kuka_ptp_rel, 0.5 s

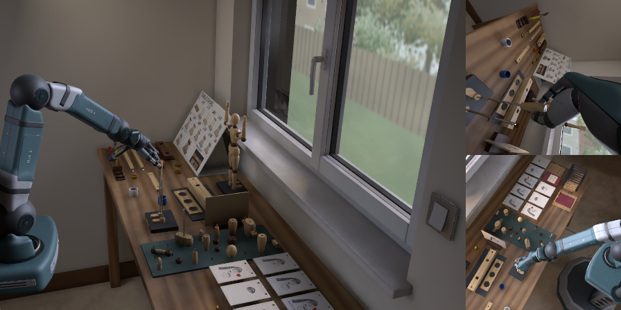R joints -43 10 118 -1 -54, 484 372 235, 64 -7 -77, 12 99 1, 9, tips 15 29 124, 16 62 126, 7 45 62. Torso joints 560. Base. Camera 342 -1376 1004, 21 90 -39, 98 -21 4

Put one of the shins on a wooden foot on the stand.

PTP_REL {A1 0.01, A2 8.01, A3 3.77, A4 -11.77, A5 0.00}
GRIP(0.0)
